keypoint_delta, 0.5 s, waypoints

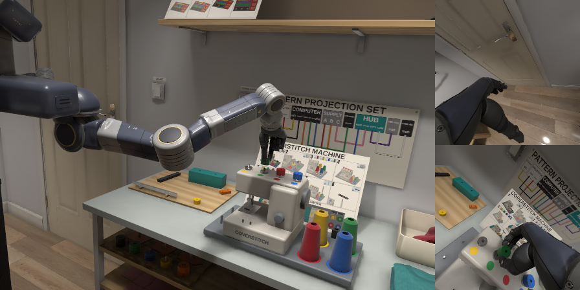R 177 305 1026, 0 100 0, 35 0 94, 21, tips 15 27 124, 23 63 125, 6 63 125, -10 43 56, -22 41 51. L -684 328 1449, 0 100 0, 17 0 -99, 96, tips 15 12 123, 21 -106 124, 4 -106 125, -13 -107 122, -28 -104 102. Base. Camera 579, 2 25 97, 100 -6 0

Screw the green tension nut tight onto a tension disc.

R494507498516500516505499488t501512497i499494498m500494498r500500500l500500500 L500500500500500500500500500 B500500500
